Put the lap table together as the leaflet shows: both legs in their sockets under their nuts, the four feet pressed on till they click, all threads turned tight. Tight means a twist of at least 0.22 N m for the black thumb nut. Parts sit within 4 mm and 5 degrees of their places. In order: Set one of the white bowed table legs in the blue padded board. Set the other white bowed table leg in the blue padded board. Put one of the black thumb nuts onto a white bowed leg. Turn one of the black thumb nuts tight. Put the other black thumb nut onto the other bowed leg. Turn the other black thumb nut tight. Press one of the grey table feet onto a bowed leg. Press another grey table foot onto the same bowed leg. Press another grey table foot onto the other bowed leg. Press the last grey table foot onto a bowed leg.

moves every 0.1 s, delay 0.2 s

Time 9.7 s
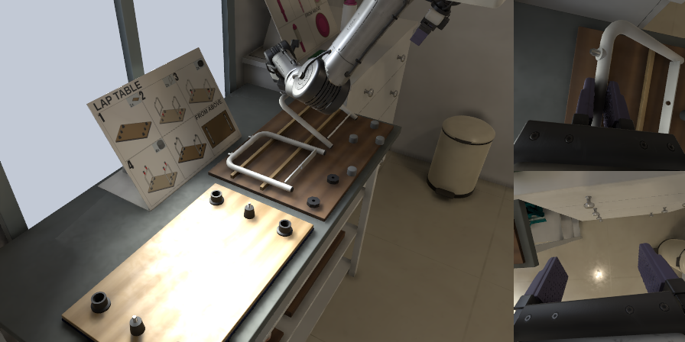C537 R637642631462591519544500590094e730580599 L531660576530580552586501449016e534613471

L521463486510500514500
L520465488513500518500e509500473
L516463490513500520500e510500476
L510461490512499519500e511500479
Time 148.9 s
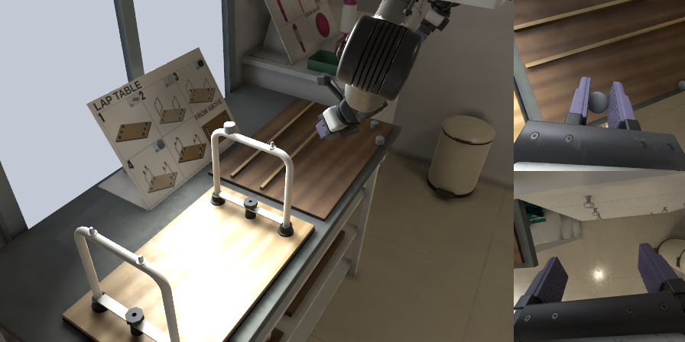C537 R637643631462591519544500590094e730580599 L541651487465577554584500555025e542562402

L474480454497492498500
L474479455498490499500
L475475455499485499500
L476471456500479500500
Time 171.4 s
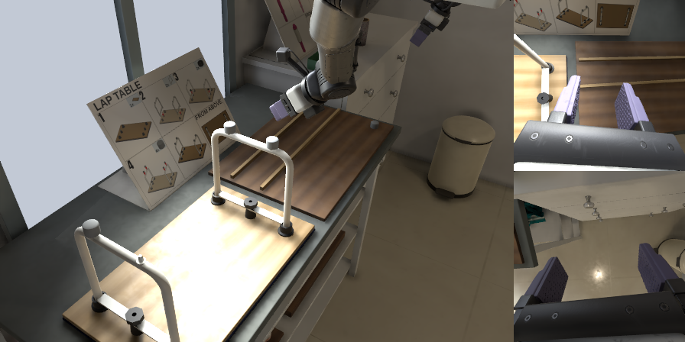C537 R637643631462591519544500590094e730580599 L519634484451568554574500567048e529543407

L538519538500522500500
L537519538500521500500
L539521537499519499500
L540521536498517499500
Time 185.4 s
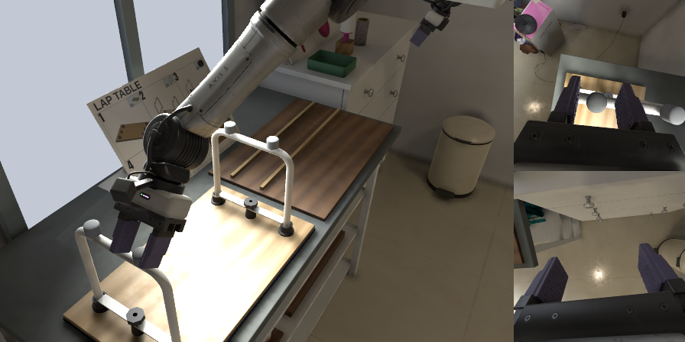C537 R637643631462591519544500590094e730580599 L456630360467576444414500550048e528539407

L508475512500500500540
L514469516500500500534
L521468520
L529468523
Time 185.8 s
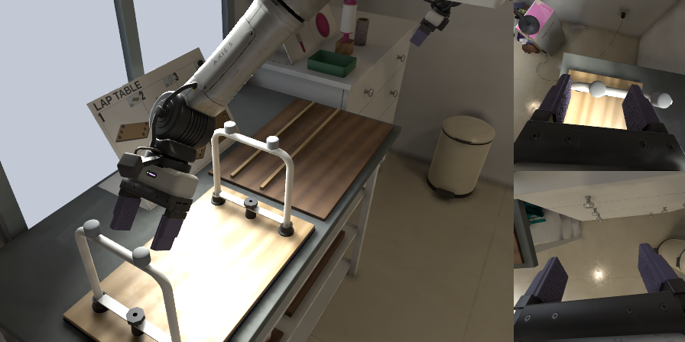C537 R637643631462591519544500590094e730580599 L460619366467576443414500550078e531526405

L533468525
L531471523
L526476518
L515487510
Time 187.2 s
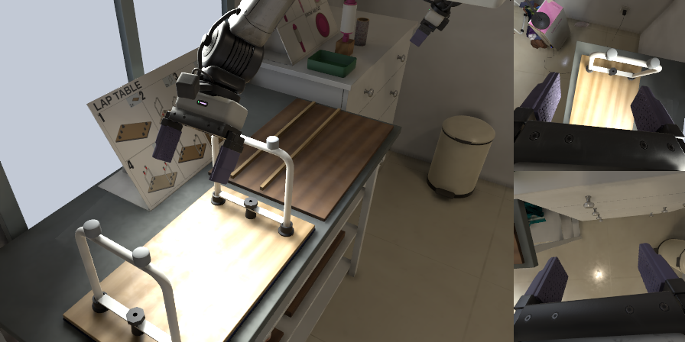C537 R637643631462591519544500590094e730580599 L476602379467576444414500550094e541502405

done
